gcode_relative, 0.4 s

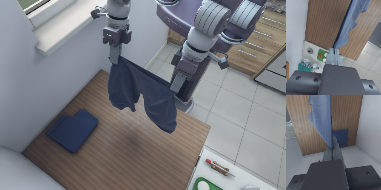R 546 -44 501, 29 9 -95, 88 36 30, 7. L 489 191 505, 31 1 -95, -90 -31 -30, 2. Base. Camera 790 308 957, -38 -33 -86, -69 73 3

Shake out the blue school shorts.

T1 G91 G1 X14.4 Y6.0 Z36.2 A1.0 B-4.2 C0.0 S7.2
T2 G91 G1 X15.0 Y0.5 Z36.3 A0.9 B-4.2 C0.0 S0.0
